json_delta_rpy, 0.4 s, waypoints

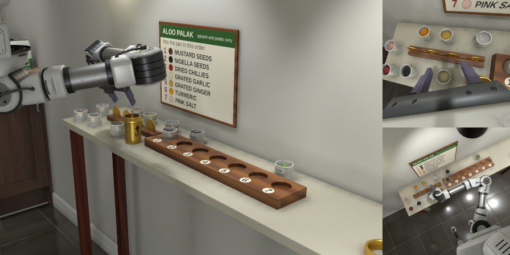R 666 251 128, 49 28 -83, 49 -87 0, 68. Camera 27 -1226 536, 51 81 -31, 85 -53 0

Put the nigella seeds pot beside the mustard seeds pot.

{"arm": {"position": {"x": -59.7, "y": 144.2, "z": -32.5}, "rotation": {"roll": -0.3, "pitch": 0.2, "yaw": 16.7}}}
